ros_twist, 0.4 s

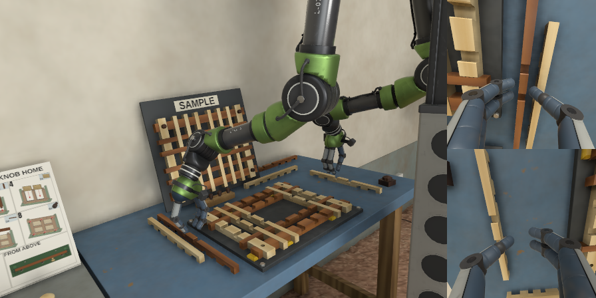R 303 -244 77, 0 2 -100, 13 99 2, 24, tips 0 -21 145, 12 20 147, -12 20 146. L 443 353 51, 0 0 -100, 12 99 0, 24, tips 0 21 145, 12 -19 146, -12 -20 147. Base. Camera -251 863 494, 70 -67 -25, -70 -70 -8

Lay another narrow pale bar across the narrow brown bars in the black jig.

right_twist: {linear: {x: -0.008, y: -0.083, z: -0.057}, angular: {x: -0.01, y: 0.00, z: -0.02}}
right_gripper: {position: 0.024}
right_thumb: {thumb_x: 0.000, thumb_y: 0.000, thumb_z: 0.000}
right_index: {index_x: 0.000, index_y: 0.000, index_z: 0.000}
right_middle: {middle_x: 0.000, middle_y: 0.000, middle_z: 0.000}
left_twist: {linear: {x: 0.000, y: 0.000, z: 0.000}, angular: {x: 0.00, y: 0.00, z: 0.00}}
left_gripper: {position: 0.024}
left_thumb: {thumb_x: 0.000, thumb_y: 0.000, thumb_z: 0.000}
left_index: {index_x: 0.000, index_y: 0.000, index_z: 0.000}
left_middle: {middle_x: 0.000, middle_y: 0.000, middle_z: 0.000}
cmd_vel: {linear: {x: 0.000, y: 0.000}, angular: {z: 0.000}}
